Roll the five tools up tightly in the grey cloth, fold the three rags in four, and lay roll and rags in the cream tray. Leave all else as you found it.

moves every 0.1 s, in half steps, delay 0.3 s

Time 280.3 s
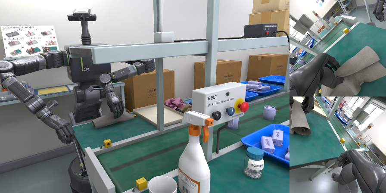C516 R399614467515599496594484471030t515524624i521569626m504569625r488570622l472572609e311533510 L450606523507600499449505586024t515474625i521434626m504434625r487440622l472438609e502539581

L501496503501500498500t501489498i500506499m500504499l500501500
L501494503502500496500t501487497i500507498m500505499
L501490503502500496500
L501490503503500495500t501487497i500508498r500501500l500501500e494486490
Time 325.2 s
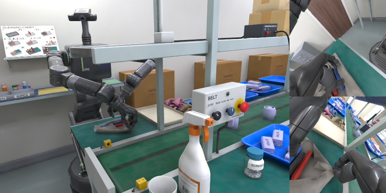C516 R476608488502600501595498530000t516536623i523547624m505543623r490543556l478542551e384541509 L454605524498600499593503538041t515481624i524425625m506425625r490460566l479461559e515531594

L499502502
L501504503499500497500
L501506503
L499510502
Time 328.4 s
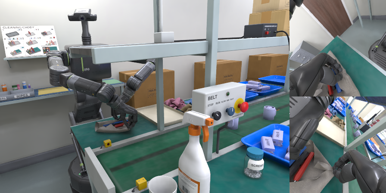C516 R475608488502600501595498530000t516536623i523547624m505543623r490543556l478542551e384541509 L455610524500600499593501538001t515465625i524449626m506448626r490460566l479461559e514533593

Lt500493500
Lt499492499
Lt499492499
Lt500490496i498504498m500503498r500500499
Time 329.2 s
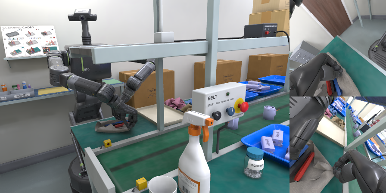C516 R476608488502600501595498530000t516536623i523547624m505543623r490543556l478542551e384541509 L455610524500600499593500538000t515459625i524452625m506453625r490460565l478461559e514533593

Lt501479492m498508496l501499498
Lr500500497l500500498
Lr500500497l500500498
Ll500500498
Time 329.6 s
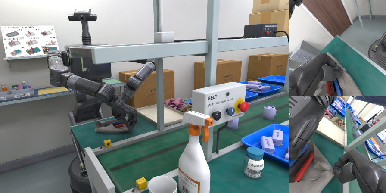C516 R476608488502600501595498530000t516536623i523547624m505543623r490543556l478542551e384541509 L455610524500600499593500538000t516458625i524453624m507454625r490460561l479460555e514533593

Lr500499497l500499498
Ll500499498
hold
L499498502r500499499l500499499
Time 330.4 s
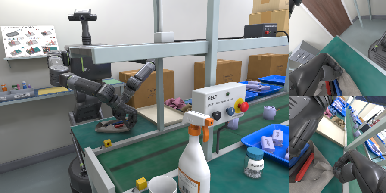C516 R476608488502600501595498530000t516536623i523547624m505543623r490543556l478542551e384541509 L455610524500600500593500538000t515456625i524454624m505456624r490459556l478459551e514533593

Lr499499500
hold
hold
hold
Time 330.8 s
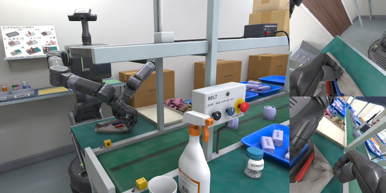C516 R476608488502600501595498530000t516536623i523547624m505543623r490543556l478542551e384541509 L455610524500600500593500538000t515456625i524454624m505457624r490457556l478458551e514533594

hold
hold
hold
hold
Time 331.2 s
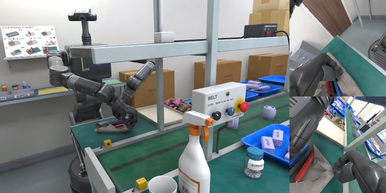C516 R476608488502600501595498530000t516536623i523547624m505543623r490543556l478542551e384541509 L455610524500600500593500538000t515456625i524454624m505457624r490457556l478458551e514533594

hold
hold
hold
hold
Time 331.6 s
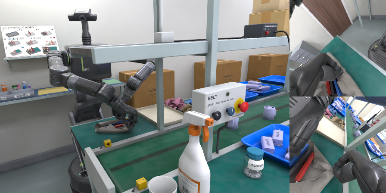C516 R476608488502600501595498530000t516536623i523547624m505543623r490543556l478542551e384541509 L455610524500600500593500538000t515456625i524454624m505457624r490457556l478458551e514533594

hold
hold
hold
hold
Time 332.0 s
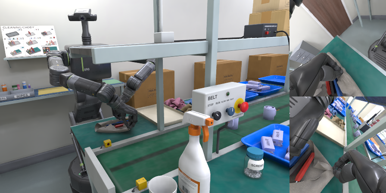C516 R476608488502600501595498530000t516536623i523547624m505543623r490543556l478542551e384541509 L455610524500600500593500538000t515456625i524454624m505457624r490457556l478458551e514533594

hold
hold
hold
hold
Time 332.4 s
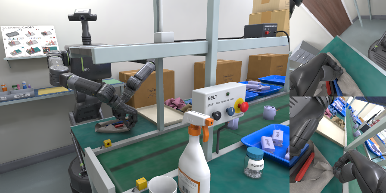C516 R476608488502600501595498530000t516536623i523547624m505543623r490543556l478542551e384541509 L455610524500600500593500538000t515456625i524454624m505457624r490457556l478458551e514533594

hold
hold
hold
hold
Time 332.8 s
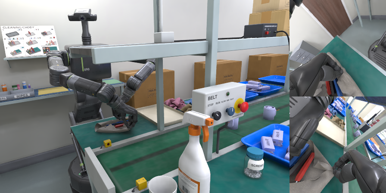C516 R476608488502600501595498530000t516536623i523547624m505543623r490543556l478542551e384541509 L455610524500600500593500538000t515456625i524454624m505457624r490457556l478458551e514533594

hold
hold
hold
hold
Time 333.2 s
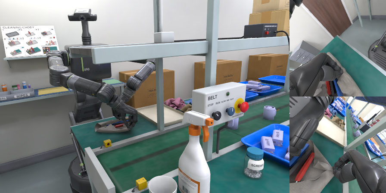C516 R476608488502600501595498530000t516536623i523547624m505543623r490543556l478542551e384541509 L455610524500600500593500538000t515456625i524454624m505457624r490457556l478458551e514533594

hold
hold
hold
hold
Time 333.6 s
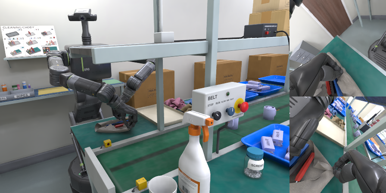C516 R476608488502600501595498530000t516536623i523547624m505543623r490543556l478542551e384541509 L455610524500600500593500538000t515456625i524453624m505457624r490457556l478458551e514533594

hold
hold
hold
hold
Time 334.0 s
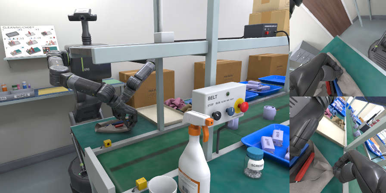C516 R476608488502600501595498530000t516536623i523547624m505543623r490543556l478542551e384541509 L455610524500600500593500538000t515456625i524453624m505457624r490457556l478458551e514533594

L497496501
L496492500
L496488500
L494486499
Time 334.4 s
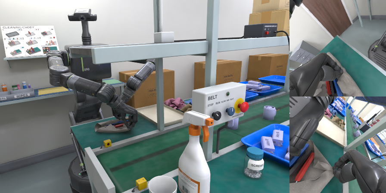C516 R476608488502600501595498530000t516536623i523547624m505543623r490543556l478542551e384541509 L455610524500600500593500538000t515456625i524453624m505457624r490457556l478458551e514533594

L494486499
L494486499
L496486498t500501500i500496501m502493502r500502503l501501503
L494486499m501493502r500502506l501502505
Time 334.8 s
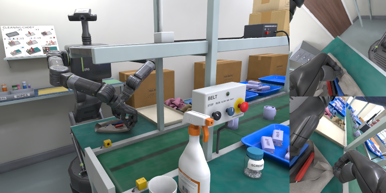C516 R476608488502600501595498530000t516536623i523547624m505543623r490543556l478542551e384541509 L455608524500600500593500538000t515456625i524453624m505457624r490457556l478458551e514532593

L496488500t499501499i500496501m501493502r500502507l501502506
L496490500r500501506
Li501498500m500496501l500500503
Lt499498499m500497501
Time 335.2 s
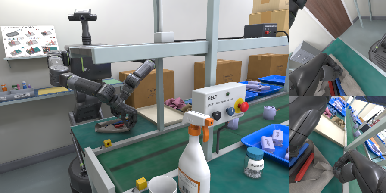C516 R476608488502600501595498530000t516536623i523547624m505543623r490543556l478542551e384541509 L454605524500600500593500538000t515458625i524451625m505453624r490459561l479460556e514531593

Li501498500
Lr500500499l501500499
hold
Lt500497499
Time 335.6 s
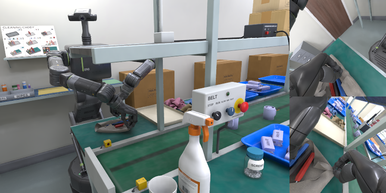C516 R476608488502600501595498530000t516536623i523547624m505543623r490543556l478542551e384541509 L454605523500600500593500538000t514459624i524452625m505450625r490460565l478460559e514531593

hold
hold
Lm500501500
hold
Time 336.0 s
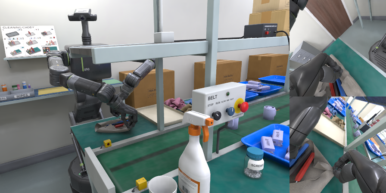C516 R476608488502600501595498530000t516536623i523547624m505543623r490543556l478542551e384541509 L454605523500600500593500538000t514458624i524452625m505450625r490460564l479461558e514531593

hold
L500496500i502495501
L502494501500498500500t499506501i503488503m500491502
L503492499t499529503i505469504m501471504r500500501l500500501
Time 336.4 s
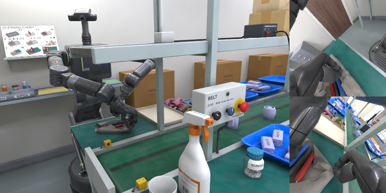C516 R476608488502600501595498530000t516536623i523547624m505543623r490543556l478542551e384541509 L454605523500600500593500538000t514459624i524452625m505450625r490460564l479461558e514531593

L503492499500498500500t499545501i501453501m500453501r500500502l500500502
L503492499500496500500t500543498i499457498
L504492500i497476497m500475496
L504492500500496500500t501511498i498486497
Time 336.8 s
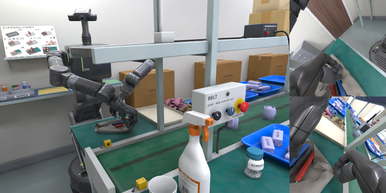C516 R476608488502600501595498530000t516536623i523547624m505543623r490543556l478542551e384541509 L454604523500600500592500539043t513483628i528426629m506423629r490460565l479461559e514530593

L504492500500496500500m500495499
L503492499t502501500i499493498m500498500e500490500
L503494499500498500500t501500500
L503492499500496500500
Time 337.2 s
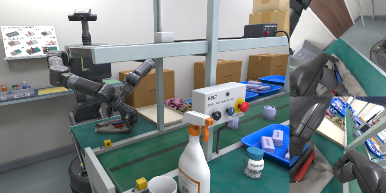C516 R476608488502600501595498530000t516536623i523547624m505543623r490543556l478542551e384541509 L456603523500600500591500541094t514509624i524401626m506398625r490460566l479461560e515529594

L504494500
L504492500500496500500
L505492498
L505492498500496500500
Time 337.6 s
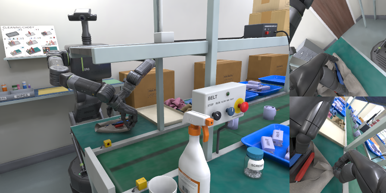C516 R475608488502600501595498530000t516536623i523547624m505543623r490543556l478542551e384541509 L456602522500600500590500543095t515509624i523399626m506397626r490460566l479461560e515528594

L504492500
L504492500498496499500
L503492499498496499500
L503492499500496500500
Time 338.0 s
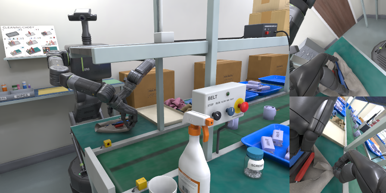C516 R476608488502600501595498530000t516536623i523547624m505543623r490543556l478542551e384541509 L458601522499600500589501545095t515509624i523399626m506397626r490460566l479461560e515527595

L503492499
L504492500500496500500
L504492500
L504492500500496500500
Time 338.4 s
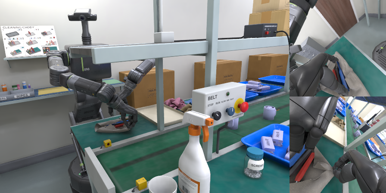C516 R476608488502600501595498530000t516536623i523547624m505543623r490543556l478542551e384541509 L459599522499600500588501547095t515509624i523399626m506397626r490460566l479461560e516526595

L503492499
L503492499500496500500
L503492499
L503494499501496498500
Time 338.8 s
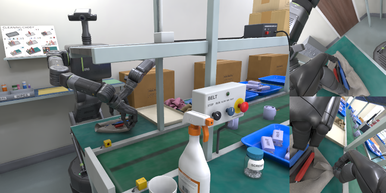C516 R476608488502600501595498530000t516536623i523547624m505543623r490543556l478542551e384541509 L460598521499600500587501550095t515509624i523399626m506397626r490460566l479461560e516526596

L503494499
hold
hold
hold
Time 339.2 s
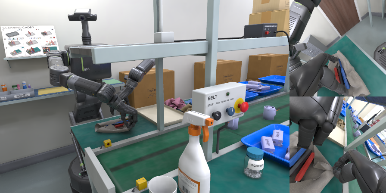C516 R476608488502600501595498530000t516536623i523547624m505543623r490543556l478542551e384541509 L461597521500600500586500552095t515509624i523399626m506397626r490460566l479461560e516525596

hold
hold
hold
hold
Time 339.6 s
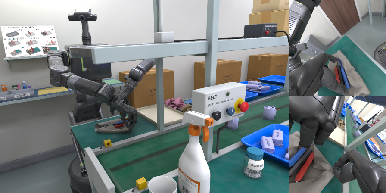C516 R476608488502600501595498530000t516536623i523547624m505543623r490543556l478542551e384541509 L461597521500600500586500552095t515509624i523399626m506397626r490460566l479461560e516525596

hold
hold
hold
hold
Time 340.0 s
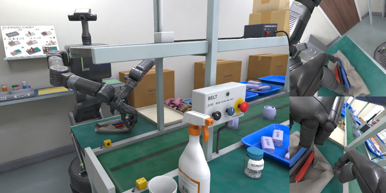C516 R476608488502600501595498530000t516536623i523547624m505543623r490543556l478542551e384541509 L461597521500600500586500552095t515509624i523399626m506397626r490460566l479461560e516525596

L499500502500496500500t500493500i500502499m500505499
L497500501500488500500t500488500i500508499m500510499
L497500501498482499500t500488500m500512500
L498502499498476499500t500489500i501505498m501513500e500476500
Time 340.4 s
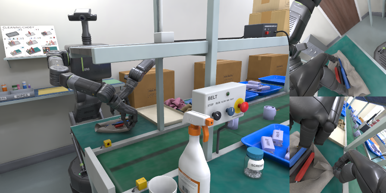C516 R476608488502600501595498530000t516536623i523547624m505543623r490543556l478542551e384541509 L461597521500600500585500552093t515507624i523400626m506398625r490460566l479461560e516525596

L498504499500474500500t500487500i501506499m501512500
L498502499500472500500t500486500i500511500m500512500
L496502500500474500500t500488500i500513500m500512500
L498502499500474500500t500490500i500512500m500512500
